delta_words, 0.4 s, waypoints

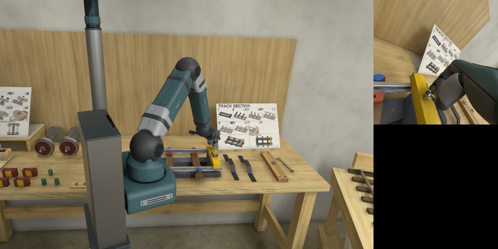R 177 656 1356, 11 94 31, 56 -32 76, 0, tips 21 44 80, 18 46 124, 6 44 75. Base. Camera 781, 1 37 93, 100 -4 0

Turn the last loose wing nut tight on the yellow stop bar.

R left 9 near 35 cw 1t500500500i499504501m500499500 B500500500
